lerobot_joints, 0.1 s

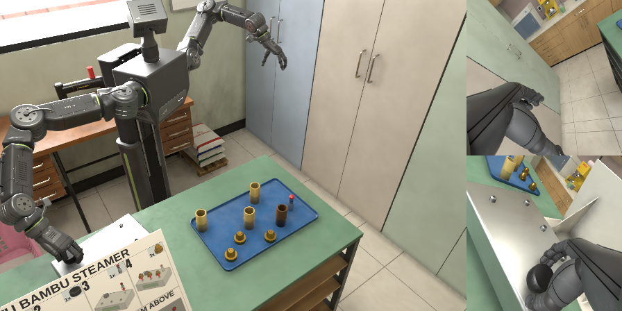R joints 74 122 -100 80 141 -51 -72, 202 -678 91, 0 0 -100, 99 12 0, 52, tips 13 8 104, 20 72 105, 6 72 105, -8 34 50, -18 34 45. L joints 26 118 -15 122 102 -54 27, 411 389 296, 0 0 -100, -100 0 0, 81, tips 13 10 103, 18 -89 104, 3 -90 105, -11 -90 102, -24 -88 86. Torso joints 734. Base. Camera 915 -991 929, -36 70 -62, 89 45 -2
{"right_j1.pos": 74.0, "right_j2.pos": 121.9, "right_j3.pos": -99.7, "right_j4.pos": 79.7, "right_j5.pos": 140.8, "right_j6.pos": -50.8, "right_j7.pos": -71.7, "right_grip.pos": 64, "right_thumb_x.pos": 12.8, "right_thumb_y.pos": 8.0, "right_thumb_z.pos": 104.3, "right_index_x.pos": 20.1, "right_index_y.pos": 72.2, "right_index_z.pos": 105.1, "right_middle_x.pos": 5.9, "right_middle_y.pos": 72.1, "right_middle_z.pos": 105.3, "right_ring_x.pos": -7.9, "right_ring_y.pos": 34.1, "right_ring_z.pos": 50.1, "right_little_x.pos": -18.4, "right_little_y.pos": 33.7, "right_little_z.pos": 45.5, "left_j1.pos": 26.5, "left_j2.pos": 117.6, "left_j3.pos": -15.2, "left_j4.pos": 122.0, "left_j5.pos": 102.4, "left_j6.pos": -54.2, "left_j7.pos": 26.8, "left_grip.pos": 100, "left_thumb_x.pos": 12.6, "left_thumb_y.pos": 10.4, "left_thumb_z.pos": 103.3, "left_index_x.pos": 17.7, "left_index_y.pos": -89.1, "left_index_z.pos": 104.2, "left_middle_x.pos": 3.3, "left_middle_y.pos": -89.6, "left_middle_z.pos": 105.2, "left_ring_x.pos": -10.6, "left_ring_y.pos": -90.1, "left_ring_z.pos": 102.1, "left_little_x.pos": -23.6, "left_little_y.pos": -87.9, "left_little_z.pos": 85.7, "t1.pos": 733.9, "forward.pos": 0.0, "left.pos": 0.0, "turn_left.pos": 0.0}

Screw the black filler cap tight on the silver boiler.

{"right_j1.pos": 80.4, "right_j2.pos": 112.2, "right_j3.pos": -101.0, "right_j4.pos": 62.7, "right_j5.pos": 140.8, "right_j6.pos": -76.0, "right_j7.pos": -98.0, "right_grip.pos": 63, "right_thumb_x.pos": 12.9, "right_thumb_y.pos": 8.0, "right_thumb_z.pos": 104.2, "right_index_x.pos": 19.7, "right_index_y.pos": 71.3, "right_index_z.pos": 105.0, "right_middle_x.pos": 5.2, "right_middle_y.pos": 71.2, "right_middle_z.pos": 105.3, "right_ring_x.pos": -8.0, "right_ring_y.pos": 33.8, "right_ring_z.pos": 52.1, "right_little_x.pos": -17.9, "right_little_y.pos": 33.6, "right_little_z.pos": 48.4, "left_j1.pos": 26.5, "left_j2.pos": 117.7, "left_j3.pos": -15.2, "left_j4.pos": 122.0, "left_j5.pos": 102.4, "left_j6.pos": -54.2, "left_j7.pos": 26.8, "left_grip.pos": 100, "left_thumb_x.pos": 12.6, "left_thumb_y.pos": 10.4, "left_thumb_z.pos": 103.3, "left_index_x.pos": 17.7, "left_index_y.pos": -89.1, "left_index_z.pos": 104.2, "left_middle_x.pos": 3.3, "left_middle_y.pos": -89.6, "left_middle_z.pos": 105.2, "left_ring_x.pos": -10.6, "left_ring_y.pos": -90.1, "left_ring_z.pos": 102.1, "left_little_x.pos": -23.6, "left_little_y.pos": -87.9, "left_little_z.pos": 85.7, "t1.pos": 734.0, "forward.pos": 0.1, "left.pos": 0.0, "turn_left.pos": 0.0}
